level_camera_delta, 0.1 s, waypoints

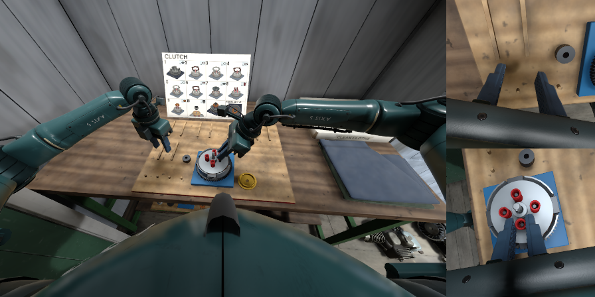R -6 385 316, -55 84 4, 7 0 100, 15. L -221 400 360, 1 100 0, 91 -1 -41, 42. Base. Head 0 49. Camera 496, 0 75 66, 100 0 0

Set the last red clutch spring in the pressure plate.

R500508499499500500495 L501500500 B499500500 E504499
